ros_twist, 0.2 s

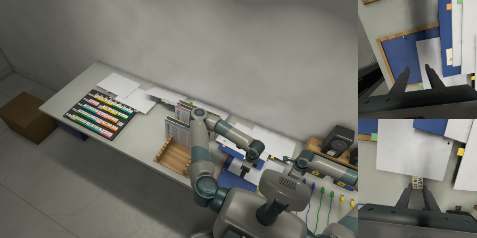R 542 -130 23, 0 1 -100, 100 -3 0, 37. L 412 120 99, 0 0 -100, 100 -8 -1, 54. Base. Camera -357 149 1387, 56 30 -77, 49 -87 2

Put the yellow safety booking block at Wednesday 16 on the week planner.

right_twist: {linear: {x: 0.000, y: -0.050, z: 0.040}, angular: {x: 0.00, y: 0.00, z: 0.00}}
right_gripper: {position: 0.027}
left_twist: {linear: {x: 0.000, y: 0.000, z: 0.000}, angular: {x: 0.00, y: 0.00, z: 0.00}}
left_gripper: {position: 0.054}
cmd_vel: {linear: {x: 0.000, y: 0.000}, angular: {z: 0.00}}
